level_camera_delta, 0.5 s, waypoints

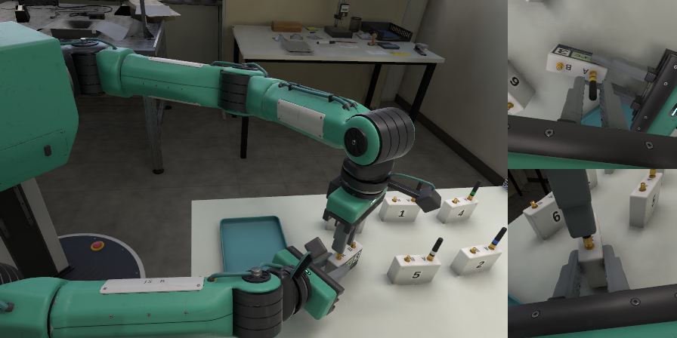R 178 477 390, 71 33 62, 66 0 -75, 25. L 182 419 395, 0 100 1, -69 0 -72, 18. Camera 517, 4 57 82, 100 -7 0

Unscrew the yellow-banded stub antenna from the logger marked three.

R500501500500500500476 L500500500500408500482
